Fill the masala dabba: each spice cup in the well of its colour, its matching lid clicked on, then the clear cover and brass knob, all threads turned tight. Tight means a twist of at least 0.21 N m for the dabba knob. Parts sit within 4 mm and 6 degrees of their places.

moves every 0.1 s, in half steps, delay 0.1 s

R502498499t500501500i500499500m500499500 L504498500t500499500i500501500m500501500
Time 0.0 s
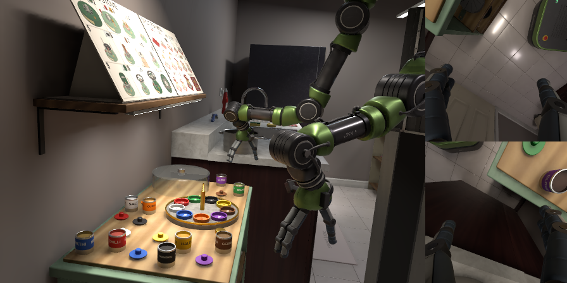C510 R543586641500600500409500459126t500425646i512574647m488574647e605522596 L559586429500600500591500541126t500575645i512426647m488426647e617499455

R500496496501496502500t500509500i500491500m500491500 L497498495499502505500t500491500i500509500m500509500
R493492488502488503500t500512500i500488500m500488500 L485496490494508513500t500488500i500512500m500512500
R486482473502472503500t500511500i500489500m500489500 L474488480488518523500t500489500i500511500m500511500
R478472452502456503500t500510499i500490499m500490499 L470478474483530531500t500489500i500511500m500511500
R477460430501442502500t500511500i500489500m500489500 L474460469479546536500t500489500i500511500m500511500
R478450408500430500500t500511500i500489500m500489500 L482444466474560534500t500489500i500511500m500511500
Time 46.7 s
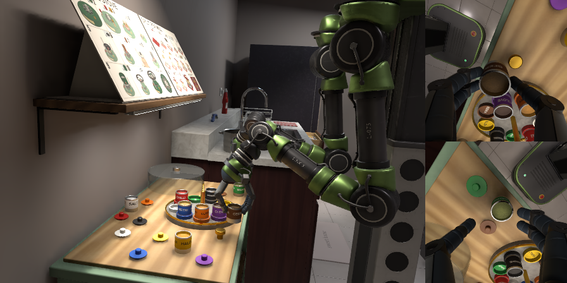C510 R533592587500600500565500424064t500459645i512540646m488540647e626566566 L523591497500600499401500484038t500527645i512472647m488472646e600567448

L520500630
R503500498500502500500 L501504618
R503500498 L483508604
L469512584
L464516564
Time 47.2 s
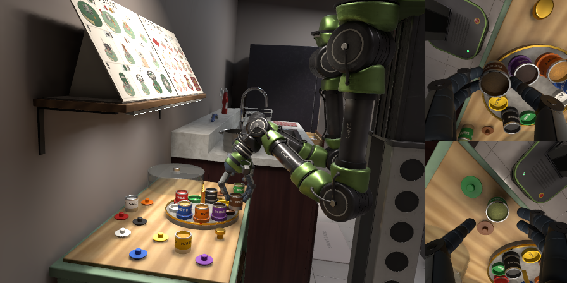C510 R534592586499600500563500423064t500459645i512540646m488540647e626566566 L524592521500600499401500484038t500527645i512472647m488472646e587568460

L472514540
L483508519
hold
hold
hold
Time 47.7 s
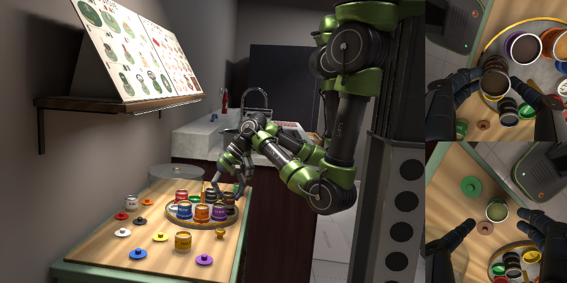C510 R534592586499600500563500423064t500459645i512540646m488540647e627566566 L519594528501600500401501484038t500527645i512472647m488472646e584568465

R502514499t500504500i500496500m500496500 L501504497
R502532499t500505500i500495500m500495500 L501508497
R502548499t500505500m500495500 L501516497
R502554499t500505500i500495500m500495500 L501520497
R502548499t500505500i500495500m500495500 L502522499
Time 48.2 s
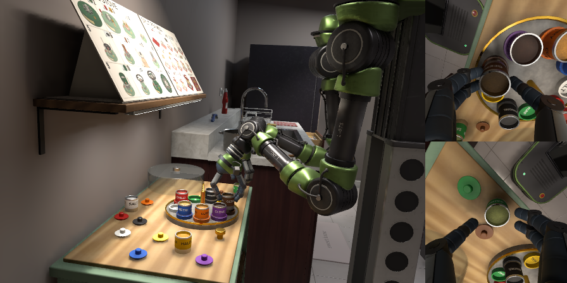C510 R534599586500600500563500423054t500464645i512536646m488535647e628566566 L519596527501600500401501484038t500527645i512472647m488472646e584568464

R502538499t500505500m500495500 L502522499
R502524499t500505500i500495500m500495500 L502518499
Rt500505500i500495500m500495500 L502514499
Rt500505500m500495500 L502508499
Rt500505500i500495500m500495500
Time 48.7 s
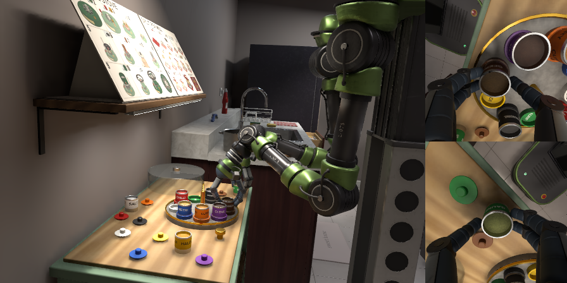C510 R534604586500600500563500423041t500471645i512529646m488529647e630565566 L519600528500600500401500484038t500527645i512472647m488472646e585568463

Rt500502500i500499500m500498500
Rt500506498i500496499m500495498
Rt500510497i500493499m500492498
Rt500511497i500492498
R502496499t500511497i500491498m500491498 Lt500492499i500507499m500507499
R501488497 Lt500497500i500502500m500502500
R498480497 L502500499t500501500i500499500m500499500
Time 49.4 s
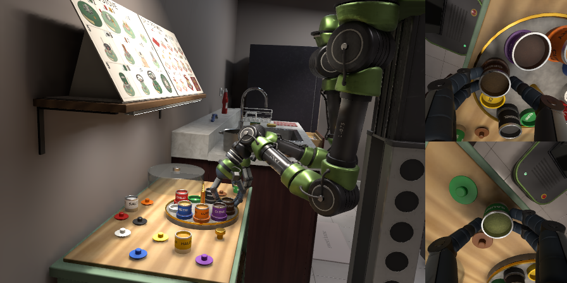C510 R534604586500600500563500423039t500472645i512528646m488528647e630565566 L519600528500600500401500484039t500528645i512472647m488472646e585568463

R488472491 Lt500502500i500498500m500498500
R476468487500502500500 L502496499t500503500i500497500m500497500
R462464479500504500500 L502480499t500504500i500496500m500496500
R448464471499506498500 L501464497t500511500i500489500m500490500
R435468465499506498500 L498452489
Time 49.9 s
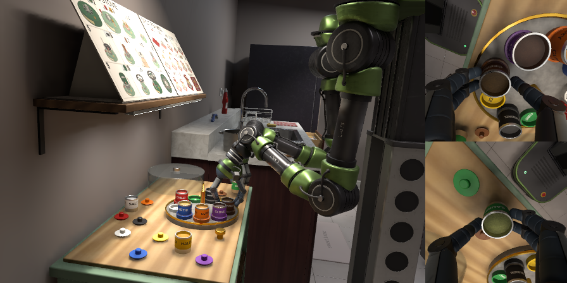C510 R530598584499600500562500422039t500472645i512528646m488528647e623567567 L519599528500600500401500484047t500532645i512468647m488468646e585568464

R425472461499506498500 L492448479t500508500i500493500
R421474457500506500500 L480456458500498500500
R418476456500508500500 L468468435
R417478454 L454482411500496500500
R417480454500508500500 L444492394501494502500
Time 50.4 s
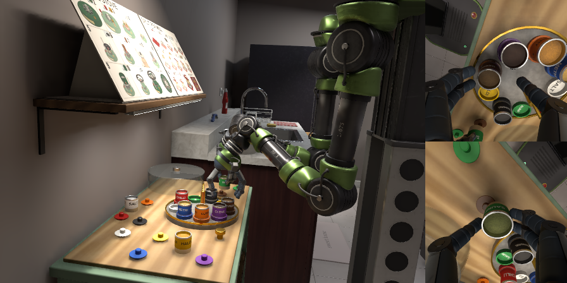C510 R515593576500600500559500419039t500472645i512528646m488528647e604568567 L515591521501600500401501483064t500541645i512460647m488460646e585568463

R416482452501508502500 L437498384
R417484451501508502500 L435502380501494502500
R424486450499506503500 L434504378498494501500
R433488449498506501500 L434506378498494501500
R444492449498506501500 L434506378498494501500
